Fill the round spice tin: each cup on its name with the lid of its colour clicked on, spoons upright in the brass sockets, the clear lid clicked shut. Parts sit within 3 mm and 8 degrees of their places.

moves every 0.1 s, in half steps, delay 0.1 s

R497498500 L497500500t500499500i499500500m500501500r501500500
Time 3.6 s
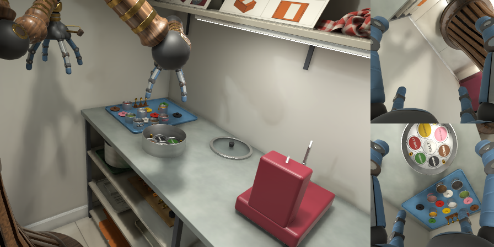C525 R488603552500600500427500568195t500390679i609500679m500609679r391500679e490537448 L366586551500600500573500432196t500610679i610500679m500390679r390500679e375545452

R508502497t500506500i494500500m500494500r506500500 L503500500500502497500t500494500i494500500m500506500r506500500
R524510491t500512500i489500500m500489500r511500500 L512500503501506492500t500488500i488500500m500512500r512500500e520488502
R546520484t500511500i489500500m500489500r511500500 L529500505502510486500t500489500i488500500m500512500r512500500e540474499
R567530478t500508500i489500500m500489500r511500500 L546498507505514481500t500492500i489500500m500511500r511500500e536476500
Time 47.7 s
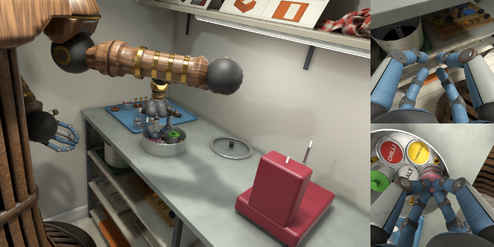C525 R480649528500600499400500493009t500485679i514500678m500514679r484500679e529550442 L379684554584549522551440439029t500525678i524500678m500476678r476500678e384618465

R497512499e501504497
R498512501e501506502
R497506499
hold
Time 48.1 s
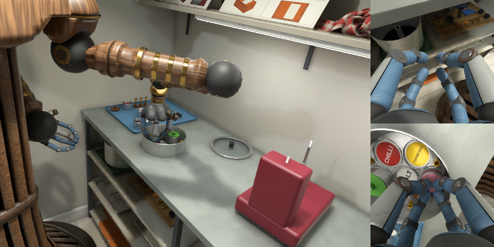C525 R480653528500600499400500493009t500485679i514500678m500514679r485500679e529552443 L379684554584549522551440439029t500525678i524500678m500476678r476500678e384618465

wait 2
R497500499t500507496i491500495m500491495r509500495
Rt500499500i499500500m500499500r501500500
Ri501500500m500501500r499500500
Rt500499500i502500500m500502500r499500500
Rt500498499i502500499m500502499r498500499
Rm500502500
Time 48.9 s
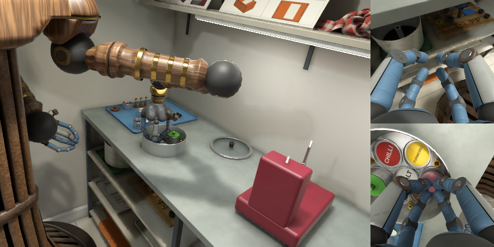C525 R480653529500600499400500493012t500483679i515500679m500515679r483500679e529552443 L379684554584549522551440439029t500525678i524500678m500476678r476500678e384618464

Rt500499500i502500500m500502500
Rm500503501
Ri503500501
R497498497
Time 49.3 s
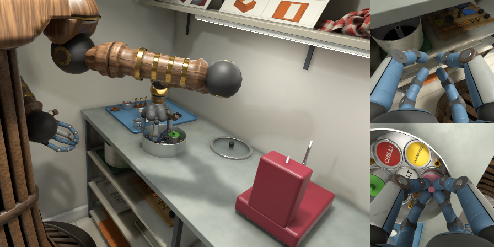C525 R480653529500600499400500493014t500482679i515500678m500516678r481500678e529552443 L379684554584549522551440439029t500525678i524500678m500476678r476500678e384618465

R497488497m501504501
R497470497r501500500
R498454505
R500444515m500499500
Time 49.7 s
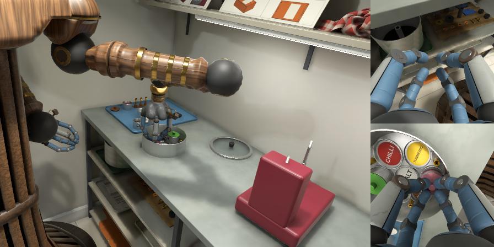C525 R480650528500600499400500493017t500482679i518499678m500519679r481500678e529550442 L379684554584549522551440439029t500525678i524500678m500476678r476500678e384618464

R506450536500502500500
R514464563500504500500
R519478587500506500500r499500501e506494575
R520490600500506500500e505502584
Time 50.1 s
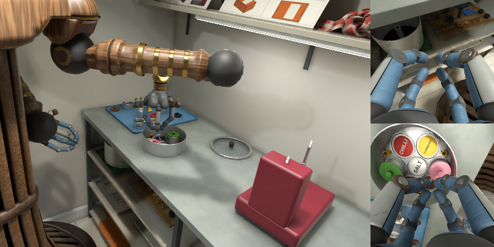C525 R482640537500600499400500495017t500482679i518499678m501518679r482500678e529545448 L379684554584549522551440439029t500525678i524500678m500476678r476500678e384618465

R520496604500508500500e501508590
R522498603502508499500e497512585
R523498603502508499500e494512582
R521500601502508499500e489514586
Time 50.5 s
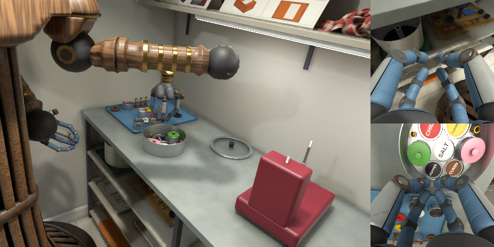C525 R487638560500600499400500500017t500482679i518499678m501518679r481500679e530545469 L379684554584549522551440439029t500525678i524500678m500476678r476500678e384617465

R522496603503508497500e487512582
R522500603503510497500e485514581
R522502603502510499500e479512583
R522498603502508499500e475508583
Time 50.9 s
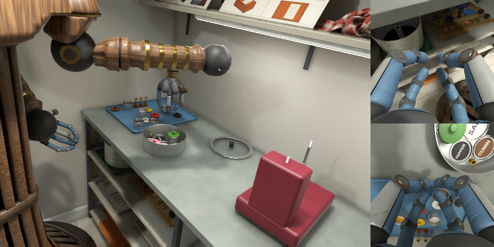C525 R493639583500600499400500507017t500482679i518499678m501518679r481500679e526548488 L379684554584549522551440439029t500525678i524500678m500476678r476500678e384617465

R523496603503508497500e469510585
R523498601503508497500e465512585
R523500603501508497500e458512585
R523500603501508497500e451516593
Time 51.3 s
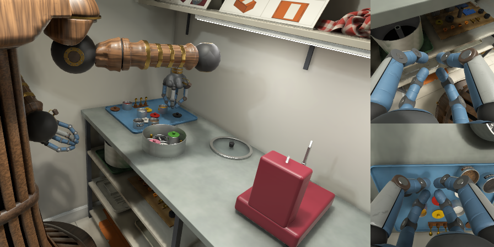C525 R498639607499600499401499514017t500482679i518499678m501518679r481500679e520550507 L379683554584549522551440439029t500525678i524500678m500476678r476500678e384617464

R522508599503506497500e448518585
R520514589504504499500
R516520567
R508528538503502497500
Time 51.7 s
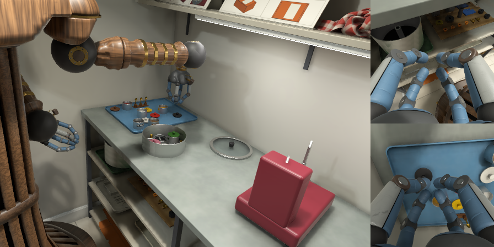C525 R503640629499600498402499518017t500482679i518499678m501518679r481500679e508554527 L379684554584549522551440439029t500525678i524500678m500476678r476500678e384617464

R504522516
R501510502
hold
hold
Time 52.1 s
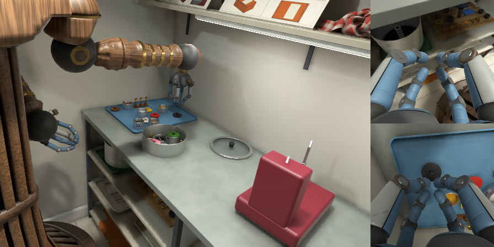C525 R505645634499600499402500519017t500482679i518499678m501518679r481500679e504558532 L379684554584549522551440439029t500525678i524500678m500476678r476500678e384617464

hold
R500518500t500498500i503501500m499503500r498500500
R501538497
R500556496t500498500e490526508
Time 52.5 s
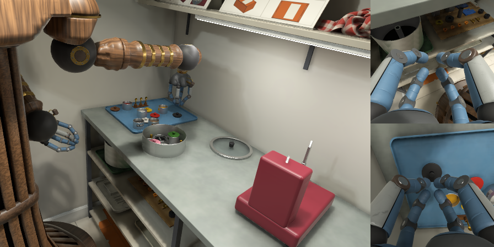C525 R505647634500600500402500519017t500481679i519500678m500519679r481500679e503559532 L379684554584549522551440439029t500525678i524500678m500476678r476500678e384617464

R501562497501500497500
R499550498
R497530499
R497512499
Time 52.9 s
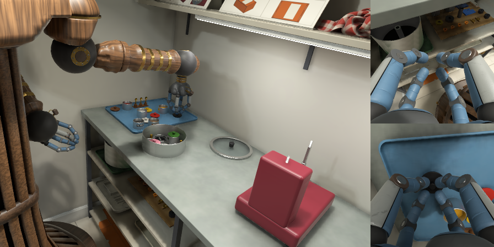C525 R505660634500600500402501519022t500479679i521500678m500521679r479500679e502565533 L379684554584549522551440439029t500525678i524500678m500476678r476500678e384617464

hold
hold
Rt500503500i498500500m500498500r503500500
Rt500505500i496500500m500495500r505500500
Rt500505500i496500500r505500500
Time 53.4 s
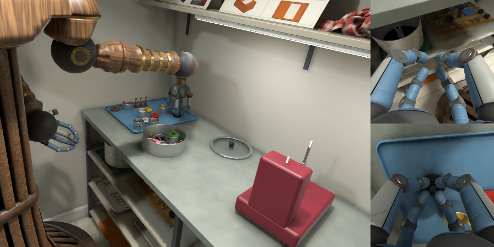C525 R505661634501600500402501519021t500480679i521500679m500521679r480500679e501566533 L379684554584549522551440439029t500525678i524500678m500476678r476500678e384617464

Rt500505500i495500500m500495500r506500500
Rt500505500i501500500m500495500r506500500
Rt500500499m501500500r506500500
Rt500504497i494500497m500495497r505500497
